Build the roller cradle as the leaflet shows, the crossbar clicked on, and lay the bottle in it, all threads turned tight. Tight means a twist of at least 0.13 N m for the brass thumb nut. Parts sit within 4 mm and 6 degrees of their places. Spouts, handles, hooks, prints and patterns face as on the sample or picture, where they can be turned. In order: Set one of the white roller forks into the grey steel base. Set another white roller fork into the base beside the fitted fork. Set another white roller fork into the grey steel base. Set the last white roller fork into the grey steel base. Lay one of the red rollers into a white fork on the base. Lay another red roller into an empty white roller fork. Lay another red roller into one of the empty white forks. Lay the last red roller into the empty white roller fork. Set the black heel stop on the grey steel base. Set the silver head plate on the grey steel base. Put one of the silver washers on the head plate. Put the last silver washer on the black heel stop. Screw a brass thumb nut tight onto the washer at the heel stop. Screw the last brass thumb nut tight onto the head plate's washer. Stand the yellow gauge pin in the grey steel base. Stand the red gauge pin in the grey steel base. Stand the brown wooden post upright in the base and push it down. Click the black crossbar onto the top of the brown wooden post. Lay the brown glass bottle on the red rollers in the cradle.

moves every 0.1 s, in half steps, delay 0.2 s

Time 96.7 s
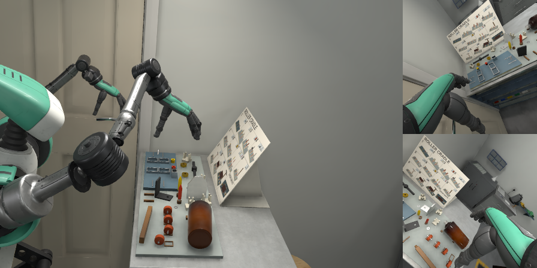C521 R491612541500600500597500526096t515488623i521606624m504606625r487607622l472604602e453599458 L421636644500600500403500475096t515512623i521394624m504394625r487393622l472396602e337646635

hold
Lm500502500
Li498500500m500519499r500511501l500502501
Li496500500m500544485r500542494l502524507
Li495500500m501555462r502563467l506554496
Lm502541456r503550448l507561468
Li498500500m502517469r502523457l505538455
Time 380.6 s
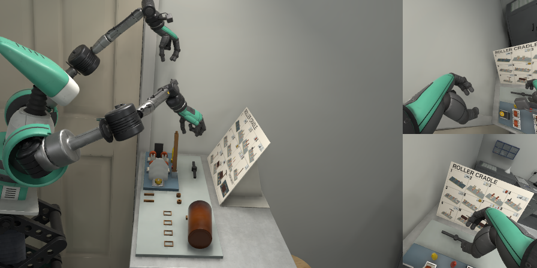C521 R505647641497596527600501505036t515521624i523572625m506572626r490540566l479539559e452607548 L473578669500600498429499429037t515479624i524427625m506427625r490460566l478461559e393587653

R518574526474500495500
R514572518480500497500
R509570511488500497500e496530538
R507568506492500498500
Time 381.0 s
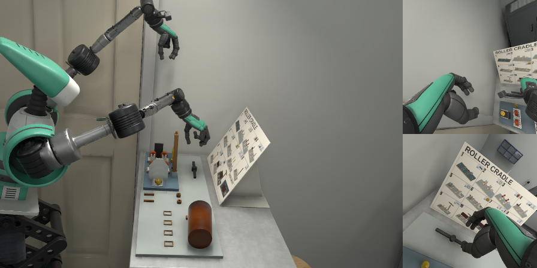C521 R509662646499600505600501506036t515521624i523572625m506572626r490540566l479539559e451615564 L472578669500600498429499430037t515479624i524427625m506427625r490460566l478461559e393587653

R503564503
R501556502498500499500
R499544502
R500528500
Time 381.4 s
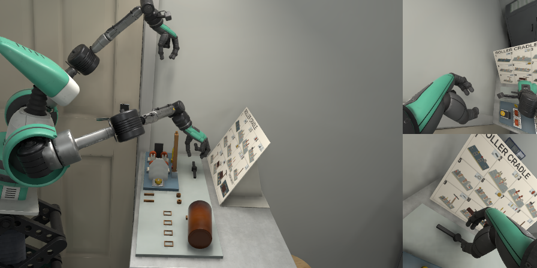C521 R511676647499600500600501506036t515521624i523572625m506572626r490540566l479539559e451621567 L472578669500600498429499430037t515479624i524427625m506427625r490460566l478461559e392587653

R500514500
R500502500
hold
hold
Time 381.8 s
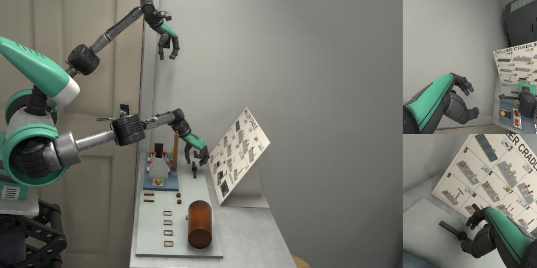C521 R511682647500600500600500506036t515521624i523572625m506572626r490540566l479539559e452623567 L472578669500600498429499430037t515479624i524427625m506427625r490460566l478461559e392587653

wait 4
R498496499
hold
R500498500
hold
hold
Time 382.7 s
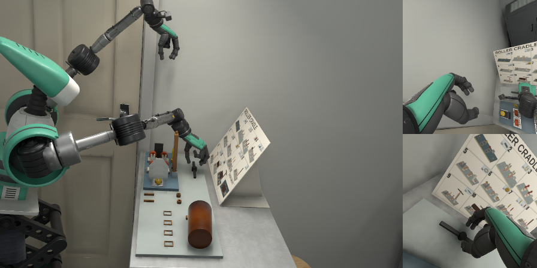C521 R511681647500600500600500506036t515521624i523572625m506572626r490540566l479539559e452622567 L472578669500600498429499430037t515479624i524427625m506427625r490460566l478461559e392587653

R501506498
R501512498
R501522498
R499528498
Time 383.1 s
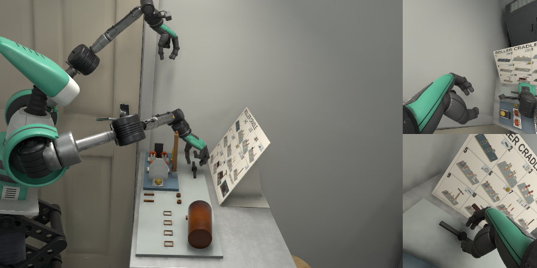C521 R511682647500600500600500506036t515521624i523572625m506572626r490540566l479539559e452623567 L472578669500600498429499430037t515479624i524427625m506427625r490460566l478461559e392587653

R499528498
R500518500e499502504
R500508500
hold
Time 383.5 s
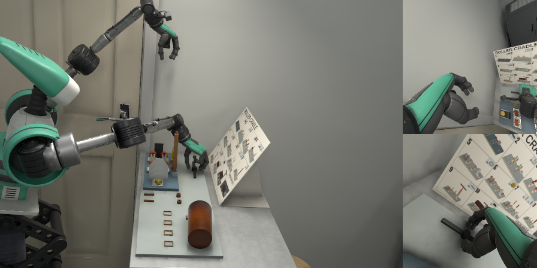C521 R511688647500600500600500506036t515521624i523572625m506572626r490540566l479539559e452625567 L473578669500600498429499430037t515479624i524427625m506427625r490460566l478461559e393587653

R498500499
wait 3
Rt500505500i500496500m500495500
R500498500t500506500m500494500
Ri500496500m500494500
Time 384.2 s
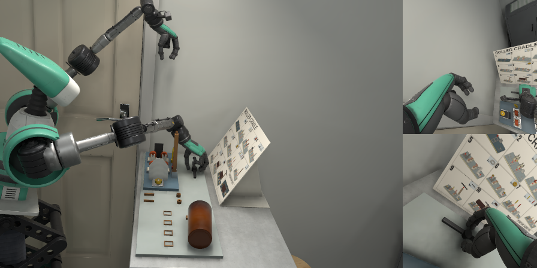C521 R511688647500600500600500506034t515522624i523571625m506571626r490540566l479539559e452625568 L472578669500600498429499430037t515479624i524427625m506427625r490460566l478461559e393587652

Rt500505500i500496500m500494499
Rt500504500i500496500m500494499
Rt500504500i500496500m500495500
Rt500504500i500495500m500496500
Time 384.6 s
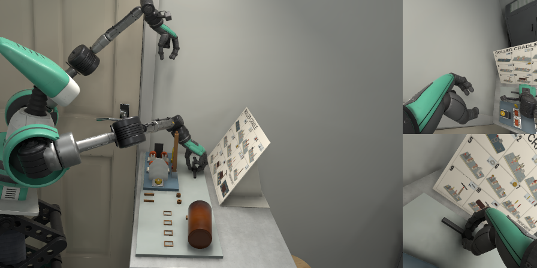C521 R511688647500600500600500506020t515529624i523565625m506563625r490540566l479539559e452625568 L472578669500600498429499430037t515479624i524427625m506427625r490460566l478461559e393587652

Rt500499500i500495500m500501500
Ri500497500
Rt500509498i500498499m500496499
Rt501518495i499495498m500491497r500500497l500500497
